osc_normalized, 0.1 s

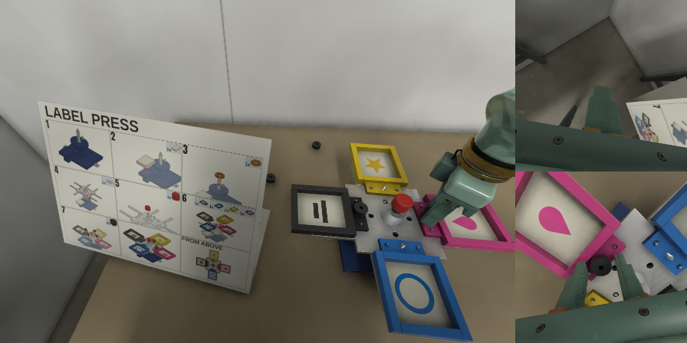R 411 -300 125, 0 0 -100, -79 62 0, 35. L 301 519 188, 30 30 -90, 71 -70 1, 0. Base. Head 4 49. Camera 167 5 493, 65 4 -76, 7 -100 0

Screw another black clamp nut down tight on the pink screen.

[0.000, 0.000, 0.000, 0.006, 0.000, 0.330, 0.36, 0.000, 0.000, 0.000, 0.000, 0.000, 0.000, 0.99, 0.000, 0.000, 0.000, 0.000, 0.000]
